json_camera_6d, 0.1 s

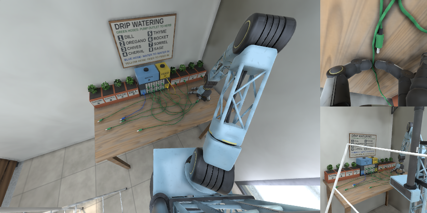R 402 -82 1055, 7 43 90, -75 -57 33, 7, tips 0 -17 156, 30 124 157, 0 13 160, -30 125 157. Base. Head -2 54. Camera 1605, 0 -59 -81
{"arm": {"position": [0.402, -0.082, 1.055], "rotation": [-0.654, 0.703, -0.278, -0.753, -0.569, 0.331], "gripper": 0.007, "thumb": [0.000, -0.017, 0.156], "index": [0.030, 0.124, 0.157], "middle": [0.000, 0.013, 0.160], "ring": [-0.030, 0.125, 0.157]}, "base": [0.000, 0.000, 0.000], "head": [-0.028, 0.938]}

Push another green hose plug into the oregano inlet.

{"arm": {"position": [0.401, -0.081, 1.058], "rotation": [-0.654, 0.704, -0.278, -0.753, -0.571, 0.327], "gripper": 0.000, "thumb": [0.000, -0.016, 0.157], "index": [0.030, 0.125, 0.157], "middle": [0.000, 0.008, 0.160], "ring": [-0.030, 0.124, 0.157]}, "base": [0.000, 0.000, 0.000], "head": [-0.028, 0.938]}
